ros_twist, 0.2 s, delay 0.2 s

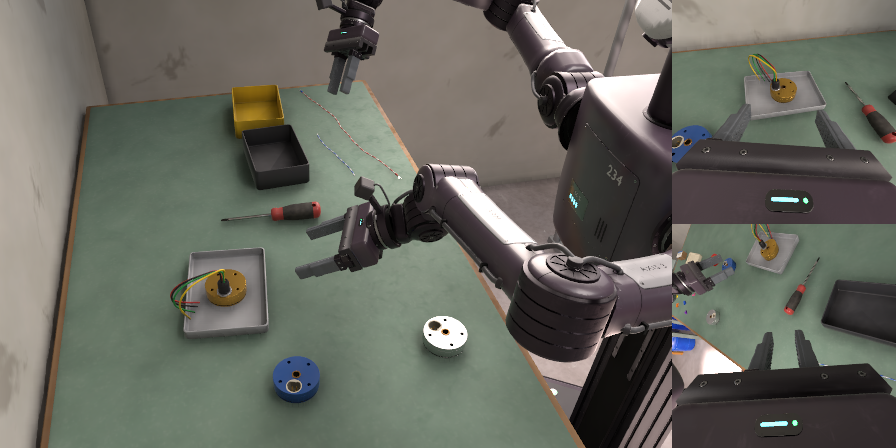R 460 -448 220, 35 61 -72, 51 -76 -40, 29. L 572 -67 124, 84 -26 -48, -30 -95 -1, 88. Camera 667 704 815, -14 -76 -63, -99 16 1

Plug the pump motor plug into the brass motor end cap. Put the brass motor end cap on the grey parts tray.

right_twist: {linear: {x: 0.000, y: 0.000, z: 0.000}, angular: {x: 0.00, y: 0.00, z: 0.00}}
right_gripper: {position: 0.029}
left_twist: {linear: {x: -0.008, y: 0.000, z: 0.005}, angular: {x: 0.00, y: 0.00, z: 0.00}}
left_gripper: {position: 0.088}
